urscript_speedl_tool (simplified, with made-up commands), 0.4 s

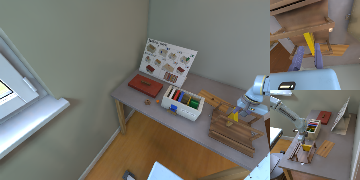R 541 511 334, 0 100 0, -84 0 54, 31. Base. Camera 640, 0 72 70, 100 0 0

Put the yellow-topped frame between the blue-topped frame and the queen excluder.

speedl(in_tool([0.021, -0.019, 0.127, 0.00, 0.00, 0.00]), a=5)
rq_move(167)
set_base([0.000, 0.000, 0.000])
